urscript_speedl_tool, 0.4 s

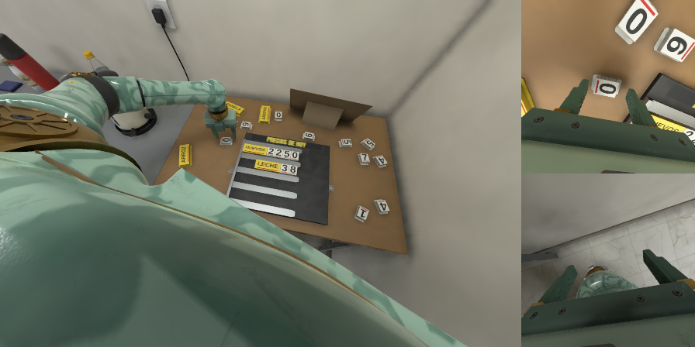R 270 853 -221, 32 92 -24, -31 -13 -94, 110. L -147 578 472, 0 100 0, 100 0 0, 63. Base. Head 32 63. Camera 1415, 0 89 45, 100 0 0

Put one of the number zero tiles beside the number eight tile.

speedl(in_tool([0.000, 0.000, 0.000, 0.00, 0.00, 0.00]), a=5) # right
rq_move(0) # right
speedl(in_tool([-0.003, -0.004, -0.001, 0.00, 0.00, 0.00]), a=5) # left
rq_move(109) # left
set_base([0.000, 0.000, 0.000])
set_head([0.00, 0.00])
